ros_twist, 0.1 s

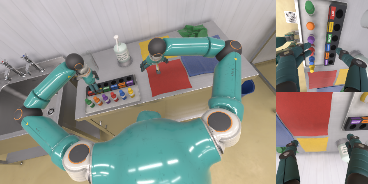R 460 -119 1079, 43 1 -90, 0 100 1, 126, tips 0 -75 146, 12 74 147, -12 74 147. L 436 227 1064, 15 0 -99, 99 0 15, 66, tips 0 46 146, 12 -37 147, -12 -37 147. Base. Camera -56 -32 1665, 53 5 -85, -18 -97 -18

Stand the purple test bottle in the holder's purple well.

right_twist: {linear: {x: 0.000, y: 0.000, z: 0.000}, angular: {x: 0.00, y: 0.00, z: 0.00}}
right_gripper: {position: 0.126}
right_thumb: {thumb_x: 0.000, thumb_y: 0.000, thumb_z: 0.000}
right_index: {index_x: 0.000, index_y: 0.000, index_z: 0.000}
right_middle: {middle_x: 0.000, middle_y: 0.000, middle_z: 0.000}
left_twist: {linear: {x: -0.043, y: 0.003, z: -0.035}, angular: {x: 0.00, y: 0.16, z: -0.01}}
left_gripper: {position: 0.055}
left_thumb: {thumb_x: 0.000, thumb_y: -0.027, thumb_z: 0.000}
left_index: {index_x: 0.000, index_y: 0.013, index_z: 0.000}
left_middle: {middle_x: 0.000, middle_y: 0.013, middle_z: 0.000}
cmd_vel: {linear: {x: 0.000, y: 0.000}, angular: {z: 0.00}}
